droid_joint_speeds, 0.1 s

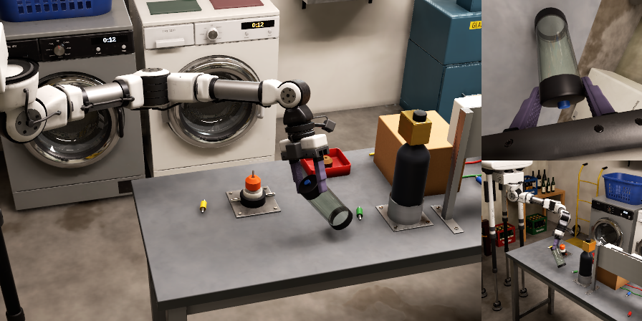R joints -32 81 79 73 83 76 -69, 880 -138 144, 9 -46 -88, 50 -74 44, 58. Torso joints 669. Base. Camera 389 -1380 1029, 21 83 -52, 97 -25 0

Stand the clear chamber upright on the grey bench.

[0.21, 0.05, -0.08, -0.55, -0.53, 0.55, -0.57, 0.57, 0.000, 0.000, 0.000, 0.00]
